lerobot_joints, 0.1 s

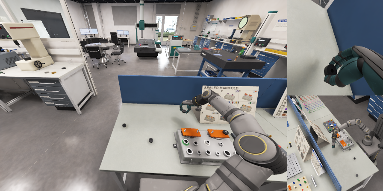R joints 64 46 64 78 -11 55 -55, 557 -112 123, 0 -1 -100, 74 68 -1, 22, tips 13 20 105, 21 55 105, 5 55 106. Torso joints 510. Base. Camera 34 163 638, 80 4 -59, 5 -100 0
{"j1.pos": 64.3, "j2.pos": 46.1, "j3.pos": 64.0, "j4.pos": 78.5, "j5.pos": -11.3, "j6.pos": 55.4, "j7.pos": -55.4, "grip.pos": 28, "thumb_x.pos": 12.5, "thumb_y.pos": 20.1, "thumb_z.pos": 104.8, "index_x.pos": 20.7, "index_y.pos": 55.4, "index_z.pos": 105.5, "middle_x.pos": 5.4, "middle_y.pos": 54.7, "middle_z.pos": 105.6, "t1.pos": 510.4, "forward.pos": 0.0, "left.pos": 0.0, "turn_left.pos": 0.0}

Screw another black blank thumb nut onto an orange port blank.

{"j1.pos": 64.6, "j2.pos": 46.0, "j3.pos": 64.1, "j4.pos": 78.7, "j5.pos": -11.2, "j6.pos": 55.4, "j7.pos": -55.5, "grip.pos": 9, "thumb_x.pos": 13.5, "thumb_y.pos": 29.1, "thumb_z.pos": 102.8, "index_x.pos": 19.7, "index_y.pos": 50.1, "index_z.pos": 104.3, "middle_x.pos": 5.4, "middle_y.pos": 51.6, "middle_z.pos": 104.6, "t1.pos": 510.5, "forward.pos": -37.5, "left.pos": -8.9, "turn_left.pos": 0.0}
